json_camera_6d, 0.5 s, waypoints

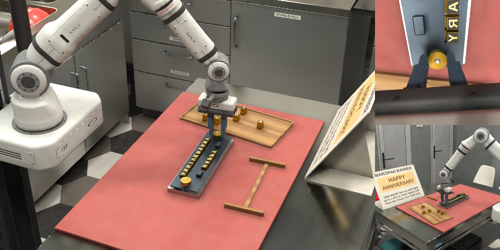R 93 21 1939, 2 85 53, -94 -16 30, 27. Base. Camera 1982, -2 -85 -53
{"arm": {"position": [0.093, 0.021, 1.939], "rotation": [-0.339, 0.503, -0.795, -0.941, -0.161, 0.299], "gripper": 0.027}, "base": [0.000, 0.000, 0.000]}

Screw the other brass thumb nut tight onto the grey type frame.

{"arm": {"position": [0.093, 0.021, 1.939], "rotation": [-0.991, 0.091, -0.096, -0.129, -0.519, 0.845], "gripper": 0.017}, "base": [0.000, 0.000, 0.000]}
